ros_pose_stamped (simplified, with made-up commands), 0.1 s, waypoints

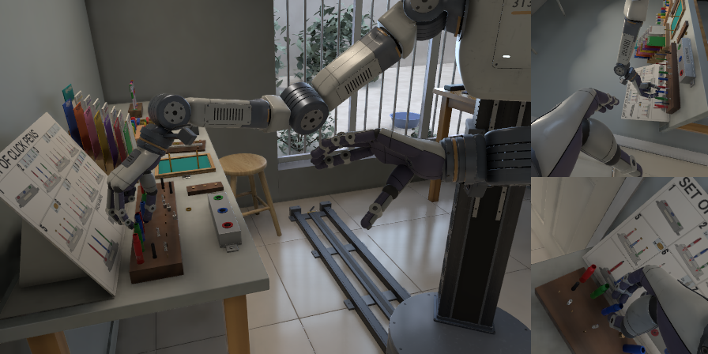R 541 -709 81, 1 0 -100, 87 -49 0, 22, tips 15 28 124, 24 65 125, 6 65 125, -10 40 67, -21 39 60. L 563 -299 208, 48 -71 -52, 51 71 -49, 96, tips 15 12 123, 21 -106 124, 4 -106 125, -13 -107 122, -28 -104 102. Base. Camera 1085 -207 453, -85 -35 -39, -36 93 -4
right_pose: {position: {x: 0.5411, y: -0.7092, z: 0.0808}, orientation: {x: -0.862, y: -0.507, z: -0.003, w: 0.000}}
right_gripper: {position: 0.0218}
right_thumb: {thumb_x: 0.0150, thumb_y: 0.0282, thumb_z: 0.1240}
right_index: {index_x: 0.0237, index_y: 0.0648, index_z: 0.1250}
right_middle: {middle_x: 0.0060, middle_y: 0.0652, middle_z: 0.1250}
right_ring: {ring_x: -0.0099, ring_y: 0.0399, ring_z: 0.0665}
right_little: {little_x: -0.0215, little_y: 0.0391, little_z: 0.0600}
left_pose: {position: {x: 0.5630, y: -0.2988, z: 0.2082}, orientation: {x: 0.159, y: 0.856, z: -0.349, w: 0.346}}
left_gripper: {position: 0.0960}
left_thumb: {thumb_x: 0.0151, thumb_y: 0.0120, thumb_z: 0.1231}
left_index: {index_x: 0.0211, index_y: -0.1057, index_z: 0.1242}
left_middle: {middle_x: 0.0040, middle_y: -0.1062, middle_z: 0.1253}
left_ring: {ring_x: -0.0125, ring_y: -0.1069, ring_z: 0.1215}
left_little: {little_x: -0.0281, little_y: -0.1044, little_z: 0.1022}
base: {forward: 0.0000, left: 0.0000, turn_left: 0.000}

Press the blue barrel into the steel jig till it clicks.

right_pose: {position: {x: 0.5410, y: -0.7093, z: 0.0763}, orientation: {x: -0.862, y: -0.507, z: 0.000, w: -0.002}}
right_gripper: {position: 0.0219}
right_thumb: {thumb_x: 0.0149, thumb_y: 0.0282, thumb_z: 0.1239}
right_index: {index_x: 0.0237, index_y: 0.0650, index_z: 0.1250}
right_ring: {ring_x: -0.0100, ring_y: 0.0403, ring_z: 0.0663}
right_little: {little_x: -0.0213, little_y: 0.0391, little_z: 0.0601}
left_pose: {position: {x: 0.5630, y: -0.2990, z: 0.2081}, orientation: {x: 0.159, y: 0.858, z: -0.348, w: 0.341}}
base: {forward: 0.0001, left: 0.0001, turn_left: 0.000}
